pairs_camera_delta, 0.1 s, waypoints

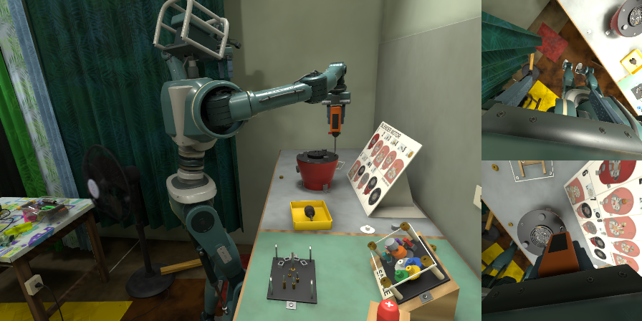R 407 -169 1209, 8 95 30, 91 5 -40, 42. L -70 -406 1347, 8 95 30, 38 25 -89, 110. Base. Camera 541, -8 -95 -30

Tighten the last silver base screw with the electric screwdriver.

R: position x=-1 y=-10 z=-3 rotation rx=-0.1 ry=-0.9 rz=-0.5 grip=-10 | L: position x=+0 y=+0 z=+0 | base forward=+0 left=+0 turn_left=+0.0
